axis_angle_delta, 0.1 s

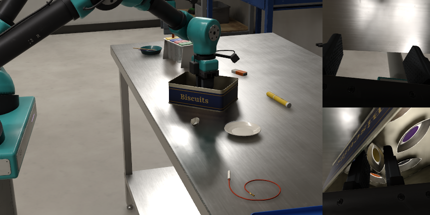R 723 42 33, 1 0 -100, 28 -96 0, 24. L 638 343 172, 0 0 -100, 0 -100 0, 94. Camera 425 -1591 589, 9 93 -35, 99 -10 -2

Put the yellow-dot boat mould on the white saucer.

right position: 0.1 -0.4 3.2; rotation: 0.00 0.00 -1.00 6.5; gripper: 2.0
left position: 0.0 0.0 0.0
